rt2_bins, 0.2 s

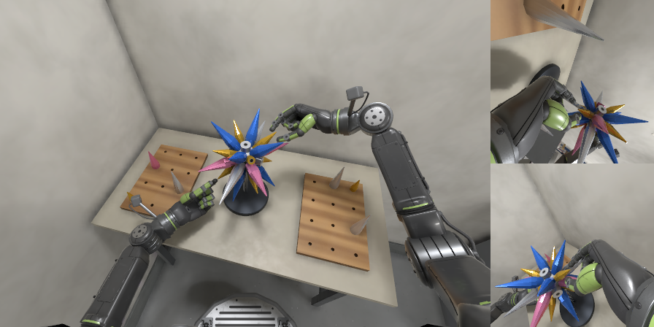R 516 -85 1009, -27 82 -51, 95 33 3, 11, tips 11 29 124, 17 66 125, 7 45 63, -10 43 56, -22 42 51. L 444 97 878, 35 -75 56, -64 25 73, 11, tips 15 -29 124, 17 -66 125, 7 -44 63, -10 -43 57, -22 -42 52. Base. Head 0 52. Camera 97 -1 1417, 61 0 -79, 0 -100 0

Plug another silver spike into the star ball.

0 124 102 133 123 125 124 222 129 128 128 127 128 128 128 127 132 128 128 131 127 128 131 130 143 134 167 125 122 224 128 128 128 128 127 128 127 128 132 128 129 128 128 129 129 128 128 128 128 128
